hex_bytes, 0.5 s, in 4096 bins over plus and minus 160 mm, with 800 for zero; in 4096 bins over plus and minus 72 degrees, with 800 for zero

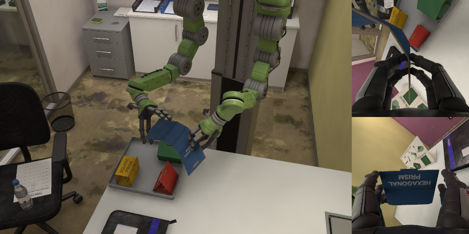R -101 908 999, 40 21 -89, -56 83 -6, 126, tips 19 -74 147, 18 74 146, -18 74 147, -18 -74 147. L 55 966 963, -56 83 -6, 78 55 28, 0, tips 18 3 146, 18 -9 146, -18 -8 145, -18 5 146. Base. Camera 1250, -2 64 76, 100 2 0

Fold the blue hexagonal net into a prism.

7ED7E07CA80B8377FB32B8008AD80380074480480074F8038008B98047F97FD80A800800800FFF800800800800800800800800800800800800800800800
